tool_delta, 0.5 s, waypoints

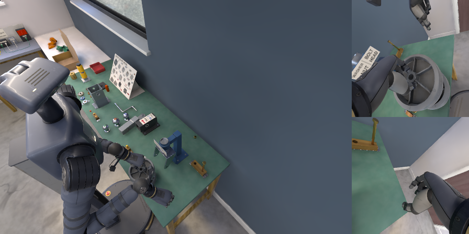R -75 1020 288, 0 100 1, 99 1 -17, 28, tips 15 17 124, 15 76 125, 6 44 75, -10 40 66, -22 40 60. L -234 1025 460, 10 100 -2, -98 10 17, 15, tips 15 -27 124, 15 -69 126, 6 -46 63, -10 -43 56, -22 -42 50. Base. Camera 1178, -1 76 65, 100 2 0

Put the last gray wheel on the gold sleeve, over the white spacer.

R500499500500500500501t500500500i500500500m500501500r500500500l500500500 L500499502493501500485t505460480i509546476m500500500r500501500l501501500
